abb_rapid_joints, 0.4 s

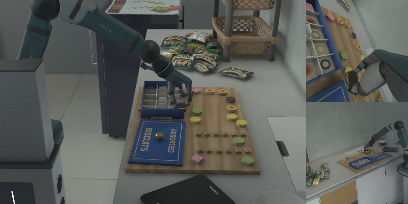R joints 80 13 112 17 -19, 156 -534 97, -18 -8 -98, 42 -91 0, 19, tips 15 23 124, 15 70 125, 6 44 70. Torso joints 535. Base. Camera -1228 -470 783, 90 3 -44, 2 -100 -1
MoveAbsJ [80.1,13.1,111.6,16.9,-18.9], vmax, fine, tool0;
g_MoveTo 18.6;
Set_thumb [15.0,23.4,124.4];
Set_index [15.5,70.3,125.2];
Set_middle [6.2,43.6,69.7];
Set_torso [535.0];
Set_base [0.0,0.0,0.0];

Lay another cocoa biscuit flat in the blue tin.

MoveAbsJ [68.5,11.5,114.0,15.9,-18.6], vmax, fine, tool0;
g_MoveTo 3.3;
Set_thumb [16.0,27.4,124.4];
Set_index [15.8,67.4,124.7];
Set_middle [6.1,43.6,70.4];
